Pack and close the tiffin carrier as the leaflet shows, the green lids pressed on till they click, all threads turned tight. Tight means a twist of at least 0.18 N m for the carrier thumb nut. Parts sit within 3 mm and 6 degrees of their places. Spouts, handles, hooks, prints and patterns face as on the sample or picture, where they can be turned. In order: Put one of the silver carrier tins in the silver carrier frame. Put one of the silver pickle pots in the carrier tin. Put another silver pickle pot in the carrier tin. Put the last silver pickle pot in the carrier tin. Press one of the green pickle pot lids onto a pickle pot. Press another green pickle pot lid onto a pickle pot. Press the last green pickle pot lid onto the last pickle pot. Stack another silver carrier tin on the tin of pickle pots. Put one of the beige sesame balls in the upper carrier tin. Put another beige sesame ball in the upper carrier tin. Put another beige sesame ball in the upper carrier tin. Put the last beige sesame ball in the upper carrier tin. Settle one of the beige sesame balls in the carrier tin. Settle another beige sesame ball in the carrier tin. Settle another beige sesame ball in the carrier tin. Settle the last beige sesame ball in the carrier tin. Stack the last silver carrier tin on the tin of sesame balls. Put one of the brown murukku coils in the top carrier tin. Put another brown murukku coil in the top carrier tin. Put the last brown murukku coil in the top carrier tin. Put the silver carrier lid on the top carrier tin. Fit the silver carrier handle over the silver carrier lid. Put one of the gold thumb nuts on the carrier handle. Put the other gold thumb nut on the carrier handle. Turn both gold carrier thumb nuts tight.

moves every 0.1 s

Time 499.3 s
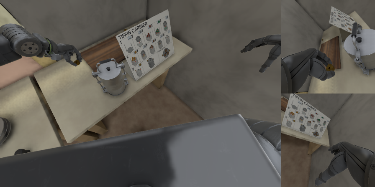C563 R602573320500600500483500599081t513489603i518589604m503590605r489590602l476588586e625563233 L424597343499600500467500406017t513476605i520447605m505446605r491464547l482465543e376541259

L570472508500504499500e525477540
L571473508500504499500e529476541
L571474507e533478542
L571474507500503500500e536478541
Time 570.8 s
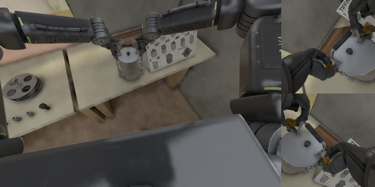C563 R502606371500600498481502598018t511524604i520554605m505555605r492534552l483533547e571535319 L463606366500600498494498400017t514475604i520445605m505445605r492466553l483467548e410535295

R499498499502565500500t504519494m499489496r500500498l500500498e446495509 L499498500502565499500r499500498l500500498
R500498498502548499500t504520493r500500498 L499498500503548498500m500512495r500500498l500500498
Ri498491497r500500498l500500498 Lr500500498
R500498498501514499500
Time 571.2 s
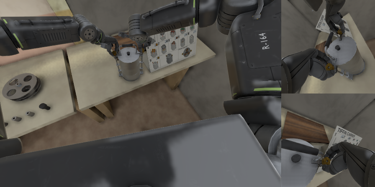C563 R502606371500600500537500593017t511524604i520554605m505554605r492533550l482533545e559533321 L463606366500600500441500419017t514475604i520446604m505445605r492466550l482467545e404540292

L500498500i499509498m500511496r500500498l500499498
Rr499501499l500501499
hold
hold
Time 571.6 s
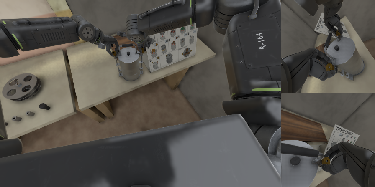C563 R502606371500600500541500591017t511524604i520554605m505554605r491534548l482534543e557533321 L463606366500600500438500422017t514475604i520446605m505445605r492466548l482466544e403541292

L500498499500500500500t498479492r500499499l500499499
Rt504519493i498489496r500501499l500501499
R500498499
hold
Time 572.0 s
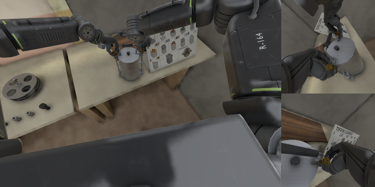C563 R502606371500600500541500591018t512524604i520554605m505554605r491535547l482535543e557533321 L463606366500600500438500422017t514475604i520446605m505445605r492465547l482465543e403541292

Lr499499499
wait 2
R500498499500492500500t502511497i499494498m500494498r500501500e503497499 L500498500500492500500t499488497i499504499m500506498
R500498499500483500500t500501500i500499500m500499500r500501500 L500499499500482500500t500499500i500501500m500501500r501500500
R500498499500467500500t500499500i500501500m500501500r500499500 L500499499499467500500t500501500i500499500m500499500e509488504
